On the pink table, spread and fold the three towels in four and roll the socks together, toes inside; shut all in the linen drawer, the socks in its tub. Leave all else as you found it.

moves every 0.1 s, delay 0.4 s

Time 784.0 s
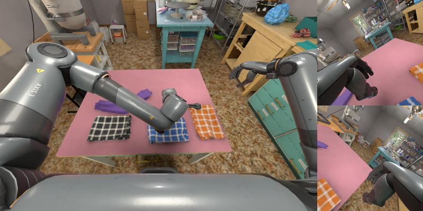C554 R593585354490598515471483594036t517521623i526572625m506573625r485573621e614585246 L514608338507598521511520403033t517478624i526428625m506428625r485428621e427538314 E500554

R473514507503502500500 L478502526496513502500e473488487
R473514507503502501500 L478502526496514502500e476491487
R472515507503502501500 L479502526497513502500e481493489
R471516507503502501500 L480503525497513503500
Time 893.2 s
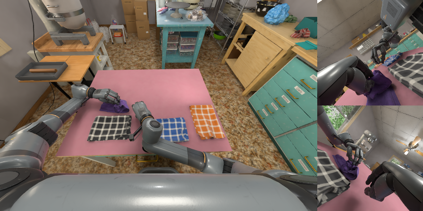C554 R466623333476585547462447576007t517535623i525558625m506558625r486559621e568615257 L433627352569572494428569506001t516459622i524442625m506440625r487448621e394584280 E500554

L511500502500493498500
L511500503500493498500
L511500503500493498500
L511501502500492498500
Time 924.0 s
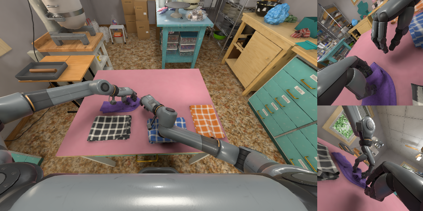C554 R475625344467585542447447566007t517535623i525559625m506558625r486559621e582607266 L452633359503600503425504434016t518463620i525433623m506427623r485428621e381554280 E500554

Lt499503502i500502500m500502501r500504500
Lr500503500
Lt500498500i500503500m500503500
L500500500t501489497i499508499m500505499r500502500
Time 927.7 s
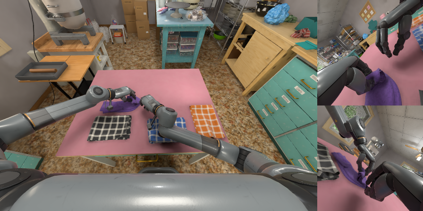C554 R475625344467585542447447566007t517535623i525559625m506558625r486559621e583607266 L454630362526594523429535438002t518457621i525438625m506439624r487445621e378571266 E500554

L506501506507500492500
L507501506507500492500t503474487i498522491m500511495
L507501506506500493500m500512495r500501500
L506502505506500494500
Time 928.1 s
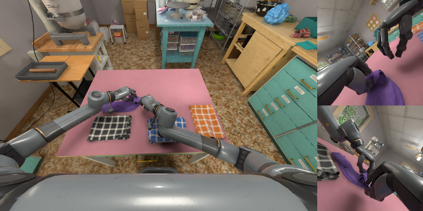C554 R475625344467585542447447566007t517535623i525559625m506558625r486559621e583607266 L456630364538587533435550443002t518457621i525438625m506439625r487445621e384586260 E500554

L506502505505499495500
L505503505504499496500
L504501504503500497500
L503501502
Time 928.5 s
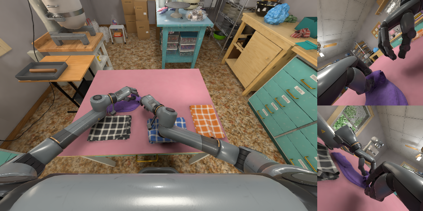C554 R475625344467585542447447566007t517535623i525559625m506558625r486559621e583607266 L459630367547578541441562449002t518457621i525438625m506439625r487445621e392597256 E500554

L502500501501500499500
hold
hold
L499500499
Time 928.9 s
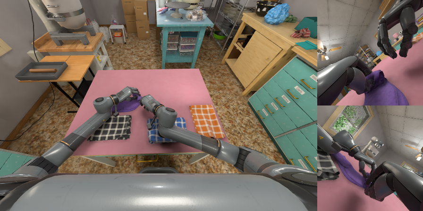C554 R475625344467585542447447566007t517535623i525559625m506558625r486559621e583607266 L461631369551573545445568452002t518457621i525438625m506439625r487446621e396601256 E500554

L499501499
L498501498
L498502497501500499500
L497502497
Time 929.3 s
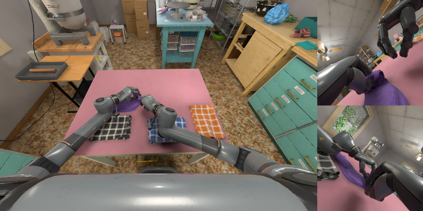C554 R475625344467585542447447566007t517535623i525559625m506558625r486559621e583607266 L461631369552573546445569452002t518457621i525438625m506439625r487446621e397601256 E500554

L497503497
L496503497501500499500
L496502497
L497502497
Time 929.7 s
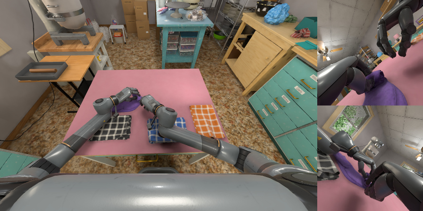C554 R475625344467585542447447566007t517535623i525559625m506558625r486559621e583607266 L460632368552572546446570453002t518457621i525438625m506439625r487446621e397602254 E500554

L498503497500500499500
L498503498
L498504498
hold
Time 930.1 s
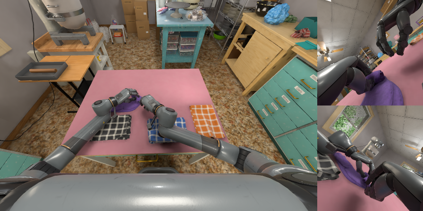C554 R475625344467585542447447566007t517535623i525559625m506558625r486559621e582607266 L459633367553571547447571453002t518457621i525438625m506439625r487446621e397603252 E500554

hold
hold
hold
hold
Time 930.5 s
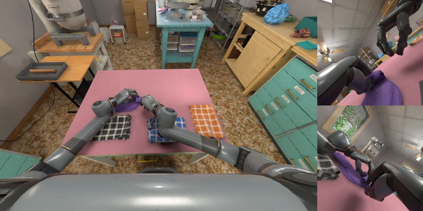C554 R475625344467585542447447566007t517535623i525559625m506558625r486559621e582607266 L458632367553570547447571454002t518457621i525438625m506439625r487446621e397603252 E500554

L498506499
L497507499
L497508498
hold
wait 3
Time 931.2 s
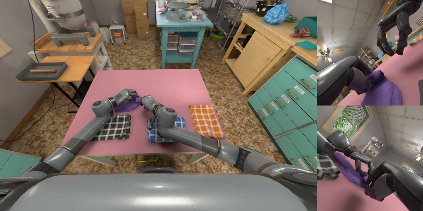C554 R474625345467585542447447566007t517535623i525559625m506558625r486559621e581608267 L457632367553570548447572454002t518457621i525438625m506439625r487446621e397603253 E500554

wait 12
L497509499497500501500
L497508499496500503500
L497506500495500505500
L497501502494500506500t504473486
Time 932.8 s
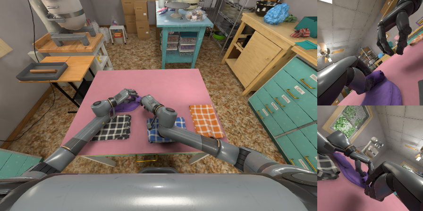C554 R474625345467585542447447566007t517535623i525559625m506558625r486559621e581607267 L457632367553570548447572454002t518457621i525438625m506439625r487446621e397603253 E500554

L499496504494501506500
L501496503495500506500r500502499
L501497503496500505500i498522491
L501497503497501504500
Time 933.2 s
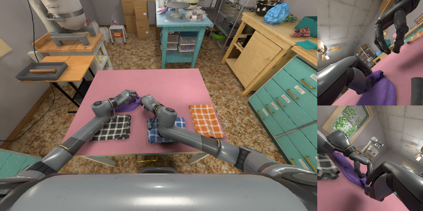C554 R475625344467585542447447566007t517535623i525559625m506558625r486559621e582607266 L458635366549576543444565450002t518457621i525438625m506439625r487445622e393599254 E500554

L500498503
R500501500
hold
hold
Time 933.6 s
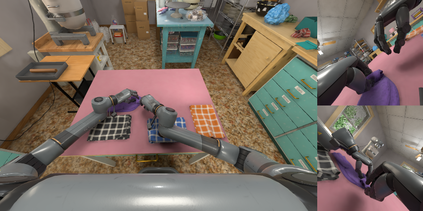C554 R475625344467585542447447566007t517535623i525559625m506558625r486559621e582607266 L458635366543583536439556445002t518457621i525438625m506439625r487445621e388592259 E500554

R499501501 L499498502
hold
L500497502500500501500
L501496503499499502500t504474487
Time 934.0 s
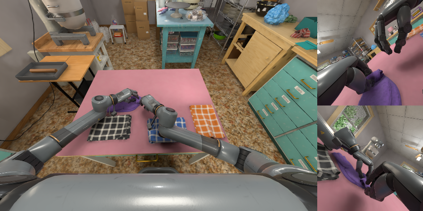C554 R475625344467585542447447566007t517535623i525559625m506558625r486559621e582607266 L458635366542583535438555445002t518457621i525438625m506439625r487445621e388592259 E500554

L501494503499500503500t502484493i499516494m500509496r500500499
L500492503498500504500t500501500i499506498m500503499r500496500
L501491503497500505500t499508502i500502499m500501499r500495500
L501491502497500506500t499510502i500500499m500499499r499494500
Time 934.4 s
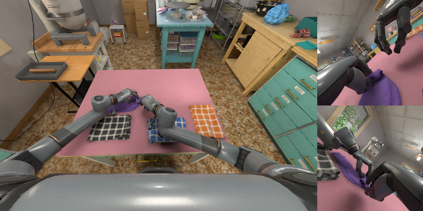C554 R475625344467585542447447566007t517535623i525559625m506558625r486559621e582607266 L458635366541584535437554444002t518457621i525438625m506439625r487445621e387590260 E500554

L500492500496501506500t500509501
L499494499496500505500t500508501i500498500m500498500r500496500
L497496499496500505500t500503500r500498500
L497496498496500504500i500498500m500498500r500498500
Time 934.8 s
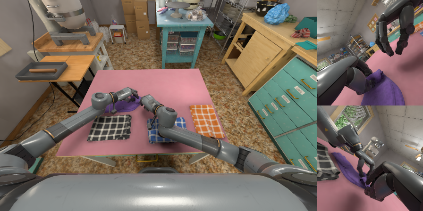C554 R475625344467585542447447566007t517535623i525559625m506558625r486559621e583607266 L458633366535588531434547441008t517464623i525439625m506440625r486441621e383581265 E500554

L497496497497500504500
L497498497497500504500i500498500m500498500r500498500
L497498498497501503500
L497498497497501503500t500501500m500499500r500498500
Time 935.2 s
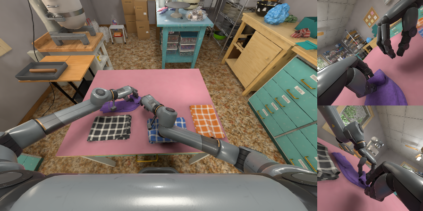C554 R475625344467585542447447566007t517535623i525559625m506558625r486559621e583607266 L457631365528592526431538439017t517471624i525438625m506438624r486437621e380571269 E500554

L497499497497500503500i500499500m500499500
L497499497497500504500i500499500m500499500
L497499497496500504500
L497499497496500503500t500501500i500499500m500499500
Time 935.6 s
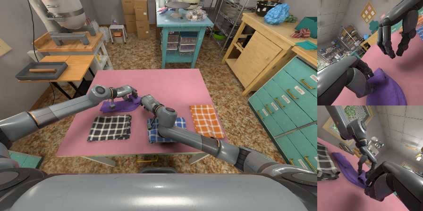C554 R475625344467585542447447566007t517535623i525559625m506558625r486559621e583607266 L455630364523595521429531437019t517471624i525435625m506435624r486435621e379565272 E500554

L497500497497500503500
L497500497497500504500r500499500
L496500497497500504500
L497501498498500503500
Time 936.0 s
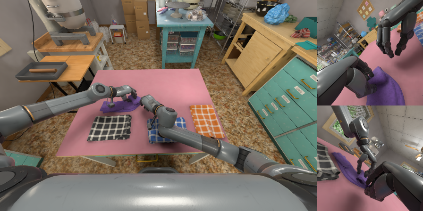C554 R475625344467585542447447566007t517535623i525559625m506558625r486559621e582607266 L454630362518597516427524436021t517472624i525434625m506434625r486434621e378559274 E500554

L499501498
L499500499499500501500
hold
hold
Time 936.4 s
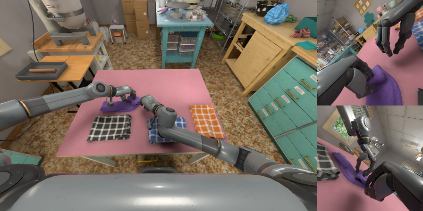C554 R475625344467585542447447566007t517535623i525559625m506558625r486559621e582607266 L452630361513598512426518435022t517472624i525434625m506434625r486433621e378555276 E500554

hold
hold
L501499500
L501498500
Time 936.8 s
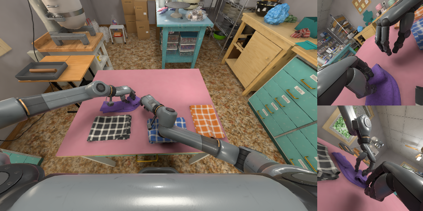C554 R475625344467585542447447566007t517535623i525559625m506558625r486559621e583607266 L452630360511599511426516434022t517472624i525434625m506434625r486433621e379555276 E500554

L502497500
hold
L501499500
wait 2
L499501499
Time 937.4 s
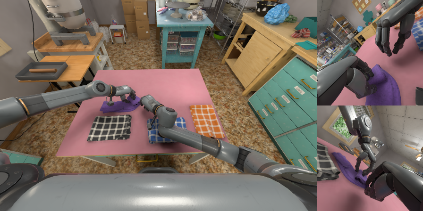C554 R475625344467585542447447566007t517535623i525559625m506558625r486559621e583607266 L452629361512599511426516434022t517472624i525434625m506434625r486433621e379554276 E500554

hold
L499502498499500500500
L498503497
L497503497499500501500
L497502497t500501500
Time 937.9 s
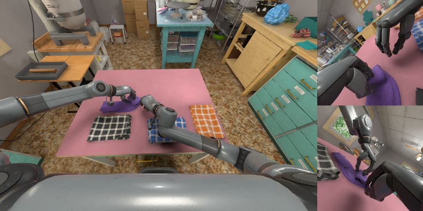C554 R475625344467585542447447566007t517535623i525559625m506558625r486559621e583607266 L452629360512599511426516434022t517472624i525434625m506434625r486433621e379554276 E500554

L496502496499500501500
L496501495498500501500
L496500496498500502500
L496501497i500499500m500499500
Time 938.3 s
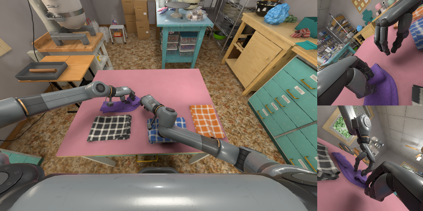C554 R475625344467585542447447566007t517535623i525559625m506558625r486559621e583607266 L451631359511599510426514434022t517473624i525434625m506434625r486433621e378554276 E500554

L496501497499500502500
L497501496
L498500497499500501500
L498500498
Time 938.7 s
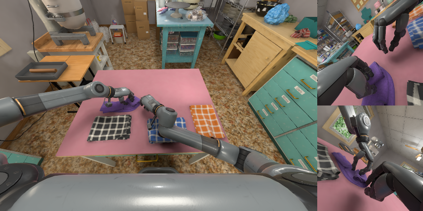C554 R475625344467585542447447566007t517535623i525559625m506558625r486559621e583607266 L449631357509599507426511434023t517473624i525434625m506433625r486433621e378552275 E500554

hold
hold
hold
R499500501
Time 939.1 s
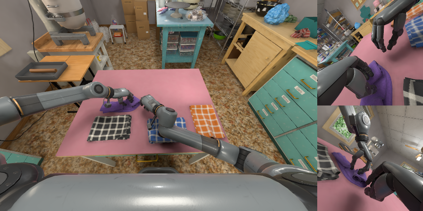C554 R475625344467585542447447566007t517535623i525559625m506558625r486559621e583607266 L448631356507600506426509434024t517473624i525433625m506432625r486433621e377551275 E500554

R497500503500499500500
R495500505
R494500507499498500500
R493500508499498500500
R492500509500498500500
R491501509500498500500
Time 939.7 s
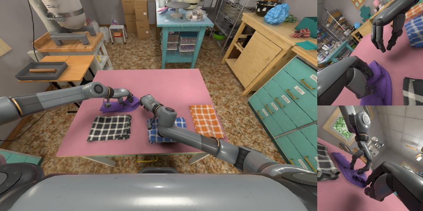C554 R474625345467585541446447566007t517535623i525559625m506558625r486559621e582607268 L448631356507600506426509434024t517473624i525433625m506432625r486433621e377551275 E500554

R491500509
R492501509
R492501508
R491503508
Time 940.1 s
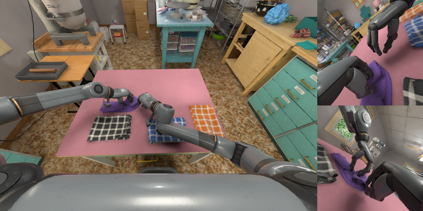C554 R470625349466585540444447564007t517535623i525559625m506558625r486559621e579606272 L448631356507600506426509434024t517473624i525433625m506432625r486433621e377551275 E500554

R492505508
R494507506
R497509504
R498510502
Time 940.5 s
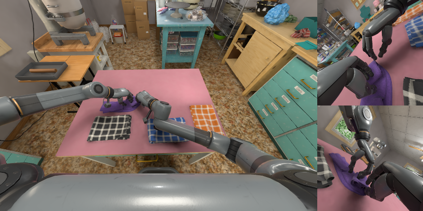C554 R467626353465585539444447564007t517535623i525559625m506558625r486559621e575606275 L448631356507600506426509434024t517473624i525433625m506432625r486433621e377551275 E500554

R500509501
R500507500500499500500
R500505500
hold
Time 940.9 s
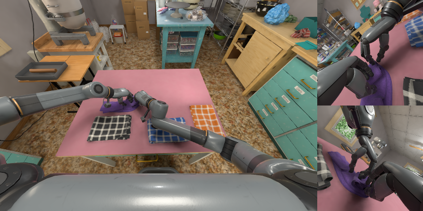C554 R464630355465585539444447564007t517535623i525559625m506558625r486559621e572607275 L448631356507600506426509434024t517473624i525433625m506432625r486433621e377551275 E500554

hold
hold
L500498500t500501500r500499500
L500495501499500501500i500499500m500499500r500498500e500500500
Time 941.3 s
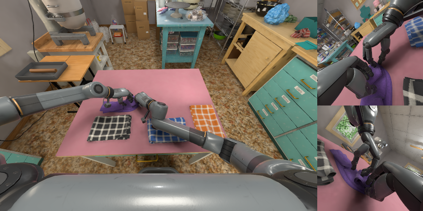C554 R464632355465585539444448564007t517535623i525559625m506558625r486559621e571608275 L448631356507600506426509434024t517473624i525433625m506432625r486433621e377551275 E500554

L500492502
L500491502498499502500t500502500i500498500m500498500r500498500
L501489504497499503500m500499500
L503489506496499504500t500502500m500499500
L506492508495499505500i500499500m500499500r500499500
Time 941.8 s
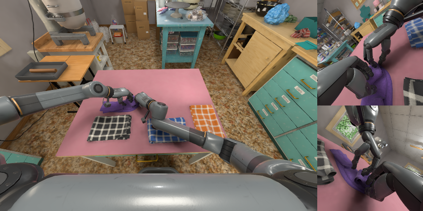C554 R464632355465585539444447564007t517535623i525559625m506558625r486559621e571608275 L448630356506600505426508434025t516474624i525432625m506432625r486432621e377551275 E500554

L508494509495499506500t500501500i500499500r500499500
L510496509495499506500m500499500r500499500
L510497510495499506500t500502500i500499500m500499500r500499500
L510498510495500505500
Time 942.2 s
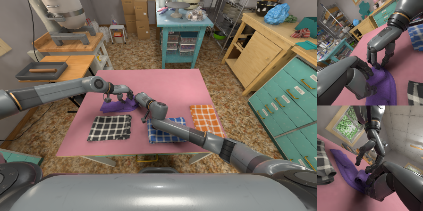C554 R464632355465585539444447564007t517535623i525559625m506558625r486559621e571608275 L448626358501600501426501432029t516476624i526431625m506431625r485430621e380548279 E500554

L510499510496500505500
L510501509496500505500
L509503508496500504500i500499500m500499500r500499500
L508504507497500503500
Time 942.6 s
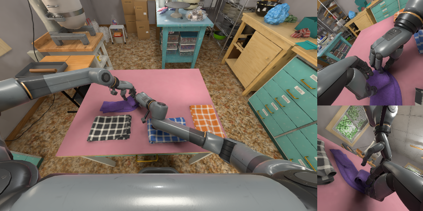C554 R464632355465585539444448564007t517535623i525559625m506558625r486559621e571608275 L452624362492599492428489432031t516477624i526430625m506429625r485429621e385547288 E500554

L507504506499500503500
L506503504499500502500
L504502503
hold
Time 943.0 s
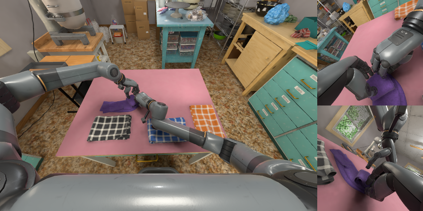C554 R464632355465585539444448564007t517535623i525559625m506558625r486559621e571608275 L456625366486598486429480433033t516478624i526429625m506429625r485428621e391548295 E500554

hold
L500500500
hold
hold
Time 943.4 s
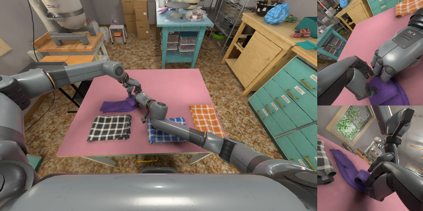C554 R464632355465585539444447564007t517535623i525559625m506558625r486559621e571608275 L458626367484597484429478433033t516478624i526428625m506428625r485428621e394548297 E500554

L500502500
L500504500
R500499499 L501507499
R501498499 L501509499
R503496498 L501510500
R504494496 L501509500
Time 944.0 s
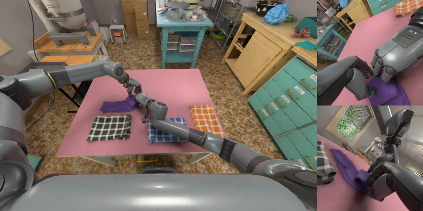C554 R464632355465585539444447564007t517535623i525559625m506558625r486559621e571608275 L458627368484597485429478433033t516478624i526428625m506428625r485428621e394549297 E500554

R505493495 L500508499
R505492494e508497500 L500506499
R505492494e509497500 L501504500
R505493493e508498499 L501503500
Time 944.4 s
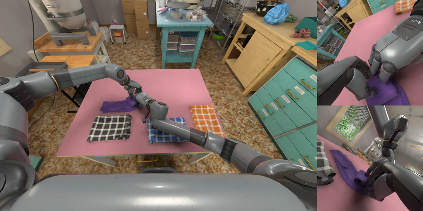C554 R465631354465585539444447564007t517535623i525559625m506558625r486559621e573607274 L459631367484597485429478433033t516478624i526428625m506428625r485428621e395551297 E500554

R505494492500501500500e506499496 Lt501500500
R504494491500502500500e505501494 L500501499
R504495490500502500500
R503496490500503500500 L499501500
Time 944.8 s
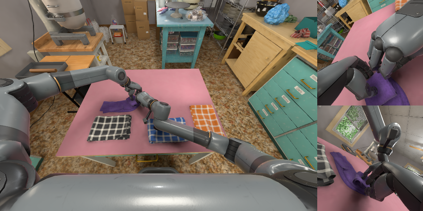C554 R467627351465585539444448564007t517535623i525559625m506558625r486559621e576606274 L459633367484597485429478433033t516478624i526428625m506428625r485428621e395552298 E500554

R503496490500504500500
R502496489500504500500
R502497488500504500500
R502498489500505500500
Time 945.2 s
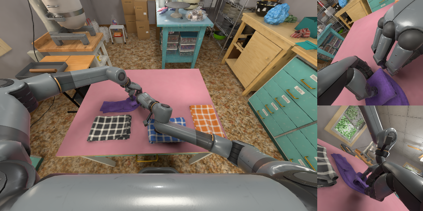C554 R469625347466585540446447566007t517535623i525559625m506558625r486559621e578607271 L459634367484597485429478433033t517478624i526428625m506428625r485428621e395552298 E500554

R501499490500505500500
R500499491500504500500 L500501500
R500499493500503500500
R500500495500502500500
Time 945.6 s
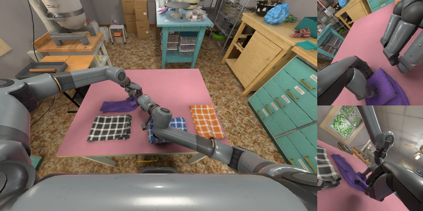C554 R470624343469585542451447569007t517535623i525559625m506558625r486559621e577610266 L459634367484597485429478433033t517478624i526428625m506428625r485428621e395552298 E500554

hold
hold
hold
L500500499t500498500i500501500m500501500r500505500
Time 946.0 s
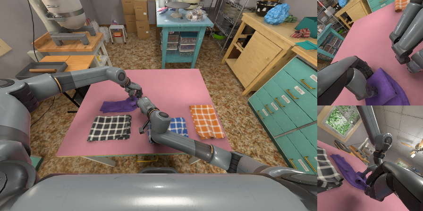C554 R471624339471585544454447572007t517535623i525559625m506558625r486559621e575612262 L459634367484597485429478433033t517478624i526428625m506428625r485428621e395552298 E500554

L500501499t500492498i500504499m500503499r501506500
L499501499t500496500i500505500m500505500r500504500
L499501499t501491498i500505499m500503499r500503500
L499501499t502479494i499511497m500506498r500502500
L499501499t504467487i499517494m500509496r500503500
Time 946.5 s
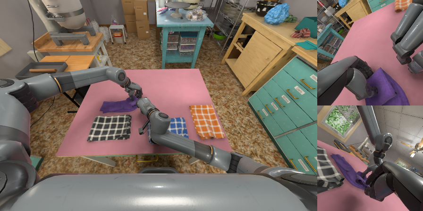C554 R471624339471585544454447572007t517535623i525559625m506558625r486559621e575612262 L459634367484597485429478433030t517476623i526430624m506429625r486432621e395552297 E500554

L499501499i499515495r500503500
L499501499t503480491i499512496m500507498r500503500
L499501499i499513496r500503500
L499501499t503480491i499514496m500507499r500503500
